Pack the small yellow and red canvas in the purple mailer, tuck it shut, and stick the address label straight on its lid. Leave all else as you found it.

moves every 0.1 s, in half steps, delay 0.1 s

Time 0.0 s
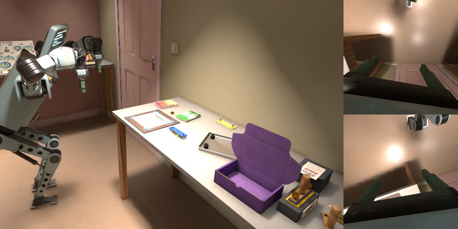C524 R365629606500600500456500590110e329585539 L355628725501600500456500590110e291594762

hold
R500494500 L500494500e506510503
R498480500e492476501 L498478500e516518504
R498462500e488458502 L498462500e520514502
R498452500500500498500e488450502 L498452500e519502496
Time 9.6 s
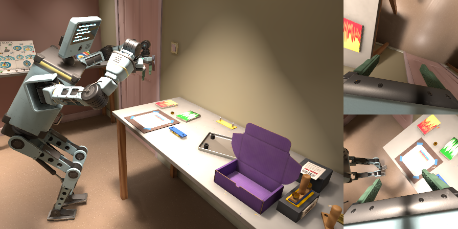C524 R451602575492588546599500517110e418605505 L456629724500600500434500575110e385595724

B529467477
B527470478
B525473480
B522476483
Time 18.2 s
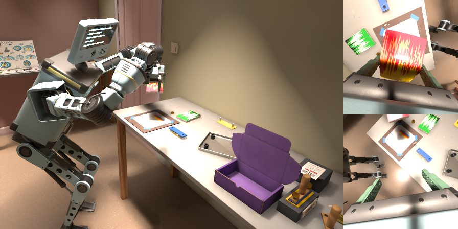C524 R473601534498588547600500505110e429604470 L476621618500600501400500495100e427585674

B502490504
B502489504
B502487505
B503485505
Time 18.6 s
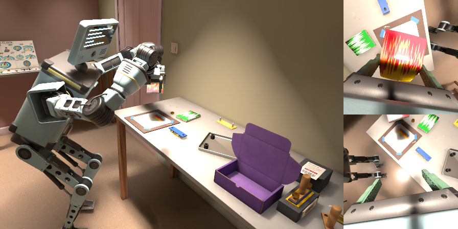C524 R474601531497588547600500506110e432604467 L476621615500600500400500494100e427585670

B503484506
B503483506
B503481507
B504480507
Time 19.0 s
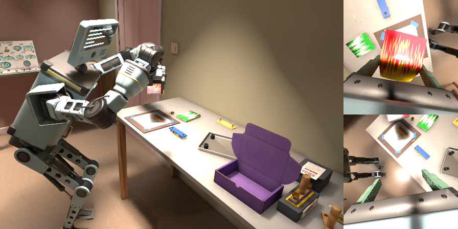C524 R477601526496588547600500508110e436604461 L478621611500600500400500492100e427585665

B504479508
B504478508
B504476509
B505475509
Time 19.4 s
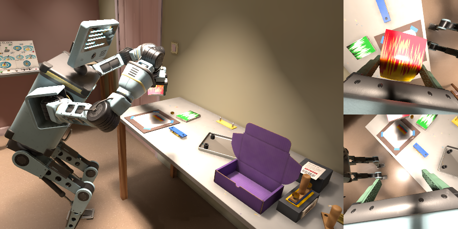C524 R481601520495588547599500511110e441604454 L479621605500600500401500489100e428585657

B505474509
B505473510
B505472511
B505471511
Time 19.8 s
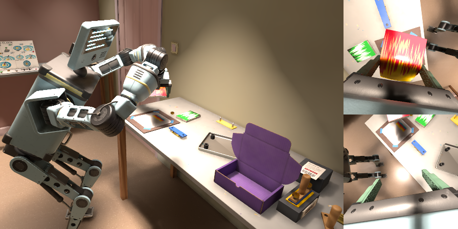C524 R485601513494588547599500514110e448604445 L481621597500600500401500487100e428585648

B506469511
B506468511
B506468512
B506467512
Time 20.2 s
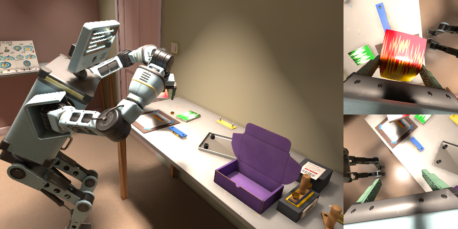C524 R491601504492588546599500517110e456604436 L484621588500600500401500483100e429585638

B506466512
B507465513
B507464513
B507464513
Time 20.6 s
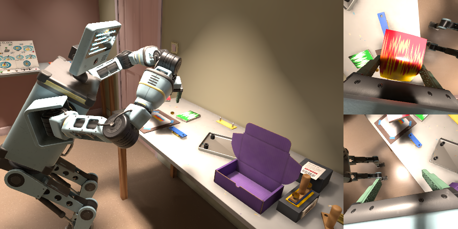C524 R497601496491588546598500521110e465604425 L487621579500600500402500479100e431585626

B507463513
B507462514
B507462514
B507461514
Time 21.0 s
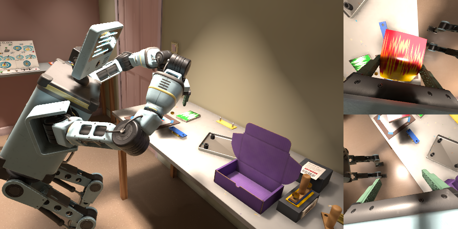C524 R505601486489588546597500525110e476604414 L491621569500600500403500475100e433585614

B507461514
B507460515
B508460515
B508460515
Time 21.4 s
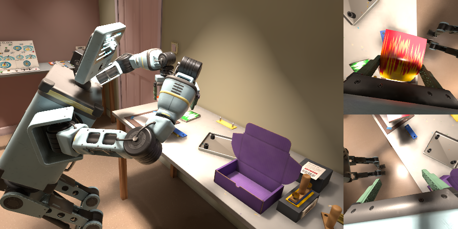C524 R513601476487588545596500529110e487604403 L496621559500600500404500471100e435585600

B508460515
B508459515
B508459515
B507459515
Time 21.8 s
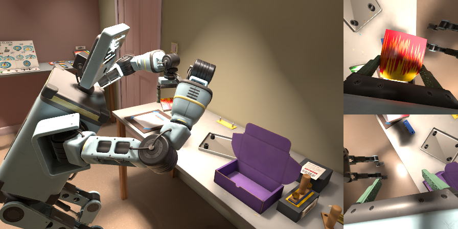C524 R522601467485588544594500533110e500604393 L501621549500600500406500467100e439585587

B507459515
B508459515
B508459515
B508459514
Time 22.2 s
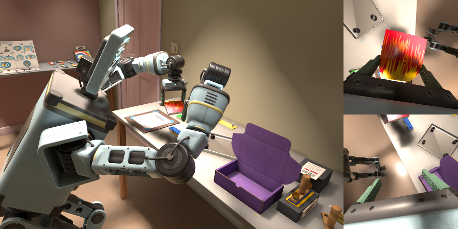C524 R531601458483588544593500538110e513604382 L507621538500600500407500462100e443585574

B508459514
B508460515
B507460515
B507460515
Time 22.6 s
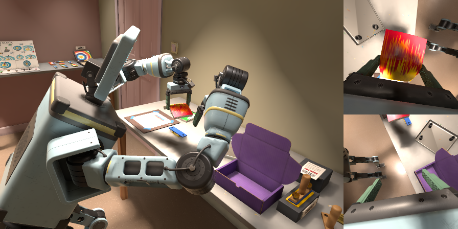C524 R541601449481588543591500542110e526604373 L513621528500600500409500458100e448585561

B507460514
B508461514
B508462514
B507462514
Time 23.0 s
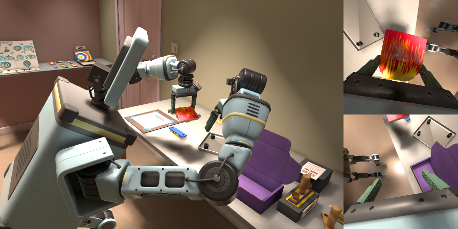C524 R551601440479588542589500546110e539604364 L520621519500600500411500454100e453585549

B507462514
B507463514
B507464513
B506465513
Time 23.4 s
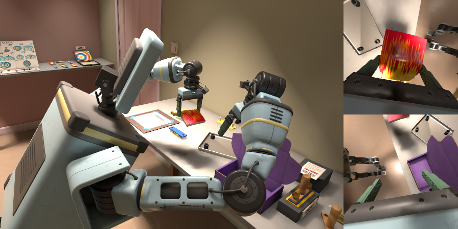C524 R561601433477588541587500549110e552604357 L526621510500600500413500451100e458585538

B506466513
B506466512
B506467512
B506468512
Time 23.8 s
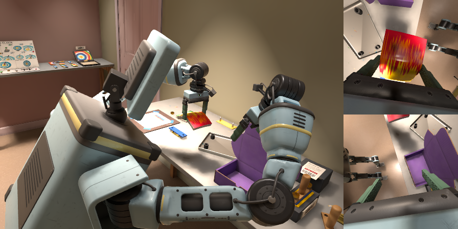C524 R570601427476588540585500553110e564604350 L532621502500600500415500447100e463585527

B506469511
B506470510
B505471510
B505472511
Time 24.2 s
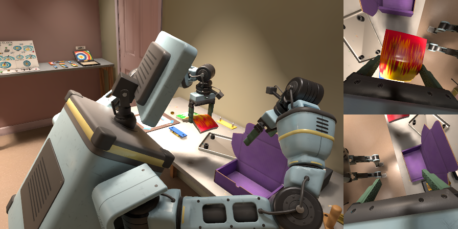C524 R579601422474588539583500555110e575604345 L538621496500600500417500445100e468585519

B505473510
B505474509
B505476509
B504477509
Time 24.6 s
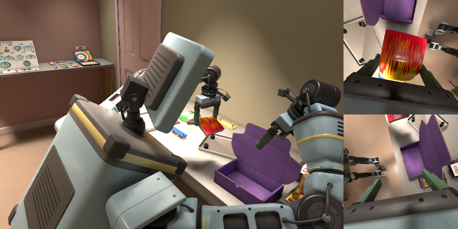C524 R586601417473588538582500558110e584604340 L543621490500600500418500442100e473585511

B504478508
B504479507
B503480507
B503482507
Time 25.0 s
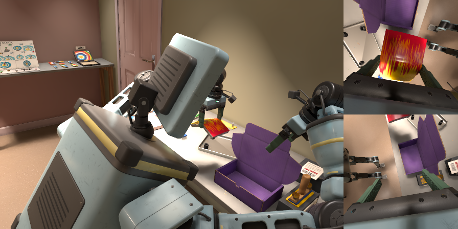C524 R592601414472588538580500560110e592604337 L548621486500600500420500440100e477585505

B503483506
B503485506
B503486505
B502487505
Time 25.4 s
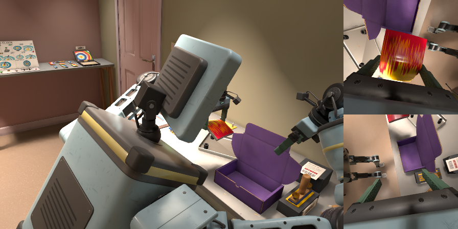C524 R597601412471588537579500561110e598604335 L551621482499600500421500439100e479585501

B502489504
B502490503
B501492503
B501493503
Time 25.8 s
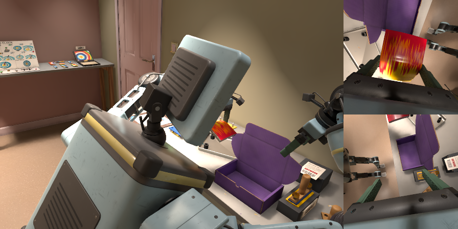C524 R600601410471588537578500562110e602604333 L554621480500600500422500438100e481585498

B501495502
B501496501
hold
hold
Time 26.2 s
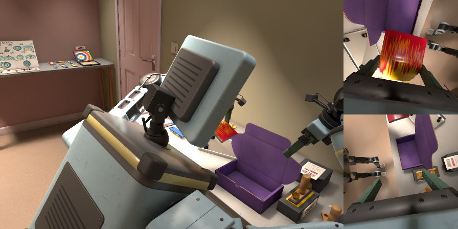C524 R601601409471588537578500563110e603604333 L555621479499600500422500437100e482585497

hold
L531512466
L564524432
L580532418500500500500
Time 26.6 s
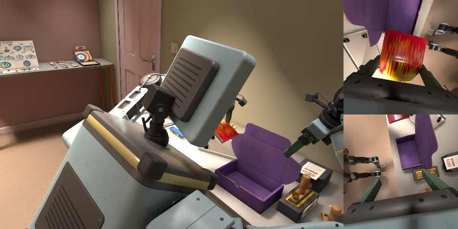C524 R601601410471588537578500563110e603604333 L559623475499600500422500437100e489585492

L576534423501498498500
L564540432
L555548441
L547556451
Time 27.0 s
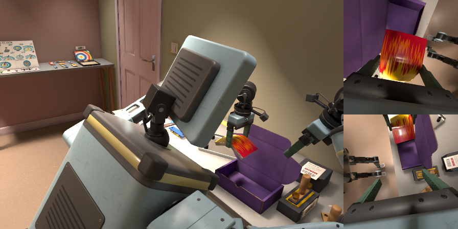C524 R601601409471588537578500563110e603604333 L574631459500600500423500437100e503590480

L537564460
L531570466
L527568471
L517542483
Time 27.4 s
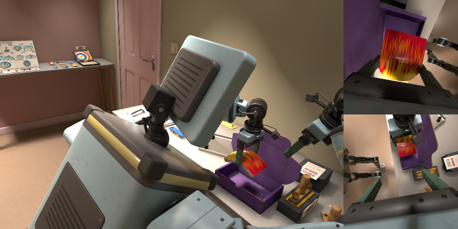C524 R601601409471588537578500563110e603604333 L582645450500600500423500437100e511598474

L504514495
hold
hold
hold
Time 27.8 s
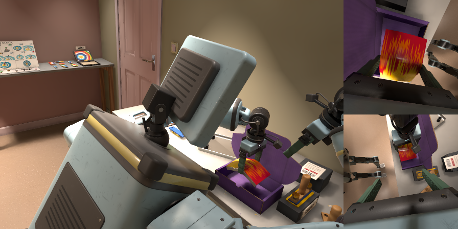C524 R601601409471588537578500563110e603604333 L584649449500600500423500437100e511599474

hold
hold
L500498500
L503498499
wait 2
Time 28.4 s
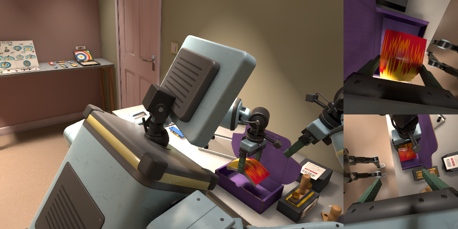C524 R601601409471588537578500563110e603604333 L584649449500600500423500437100e511599474

hold
L507524509e503504497
L516550516500498500500e508524496
L516564514e510534497
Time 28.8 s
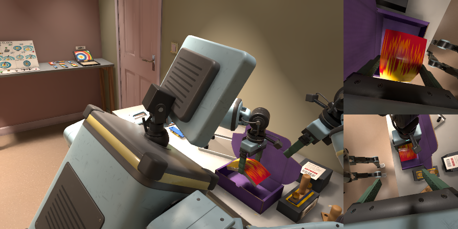C524 R601601409471588537578500563110e603604333 L585652450500600500423500437100e512601473

L510566508
L506564502
L500564500
L498558499
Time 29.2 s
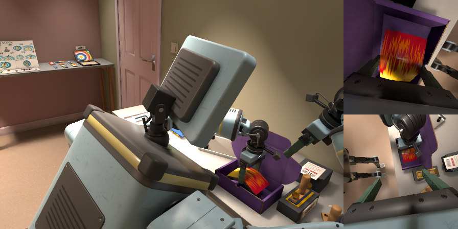C524 R601601409471588537578500563110e603604333 L587666451500600500423500436100e513608473

L500550500
L500542500
L500536500
L500520500
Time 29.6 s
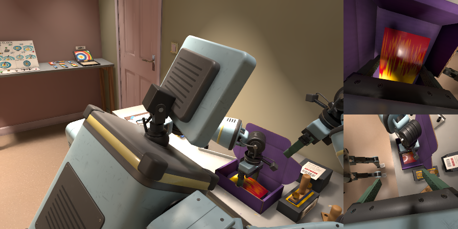C524 R601601409471588537578500563110e603604333 L587677451500600500423500436100e514614473

hold
hold
R500500500500500500460 L500502500500500500510
R500500500500500500460 L500502500500500500506
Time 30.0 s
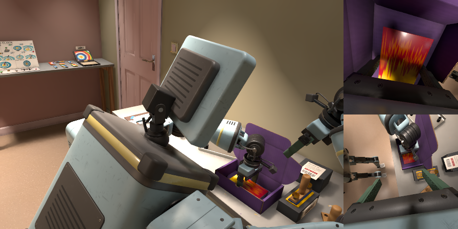C524 R601601409471588537578500563110e603604333 L587678451500600500423500436101e514614473

R500500500500500500460
R500500500500500500460
R500500500500500500469
hold
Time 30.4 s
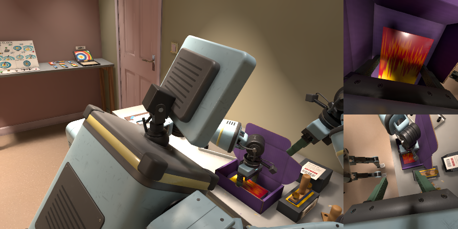C524 R601601409471588537578500563060e603604333 L587678451500600500423500436106e514614473

hold
hold
R510504508498500499500 L500492500
R526512522493500495500e496478518 L500472500
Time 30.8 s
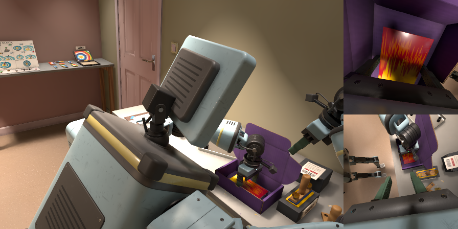C524 R601601409471588537578500563050e603604333 L587678451500600500423500436106e514614473

R537518532490500492500e493468525 L500450500
R541518534491500490500e493470532 L500430500
R541518534491498490500e491468537 L497418503498500499500
R541520534490498492500e489472538 L489410507497500497500
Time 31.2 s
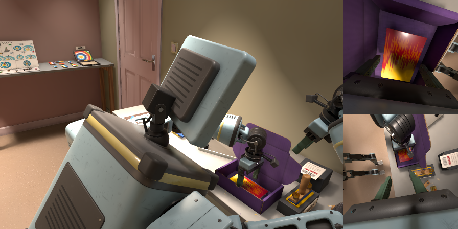C524 R609605416476592530578500563050e601597340 L587666451500600500423500436106e513606474

R540518536490500492500e487470544 L477404517494500494500
R540518536491500490500e485470548 L462402529489500490500
R540518536491500490500e482476551 L449412541483500488500
R540518536491500490500 L445424555481500487500
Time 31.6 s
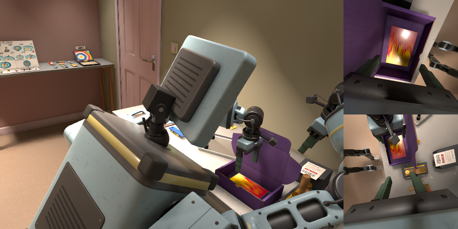C524 R619609423481595523577500564050e598591351 L580646456507600494423501436106e502596486

R537518532491500490500 L443436567480500484500
R534522531490500492500 L443446577478500484500
R528524529492500493500 L452458583480500484500
R519528526494500494500 L467472582481500487500
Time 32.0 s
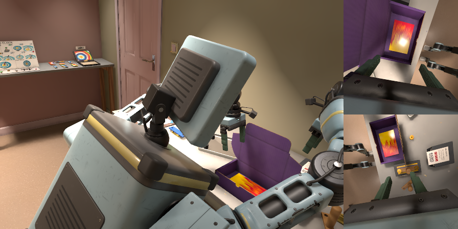C524 R626613430487598516577500564050e593590364 L568632471518596479423501436106e483597501

R510534520 L489484579483500488500
R501538515 L512498574485500488500
R495540515 L532506573487500489500
R491542514498500499500 L543514570488500492500
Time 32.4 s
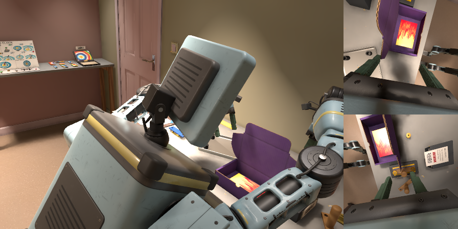C524 R628621434489598514577500564050e593593367 L567629488527590467423500436106e479602504

R492532510 L536514553492500493500
R495516502500500500500 L517508525
R498502499
hold
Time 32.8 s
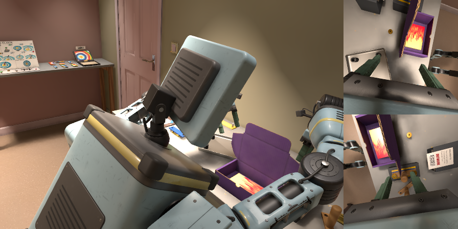C524 R626626436489599513577500564050e594596366 L573631497531587462423500436106e483604502

hold
hold
hold
L500500500
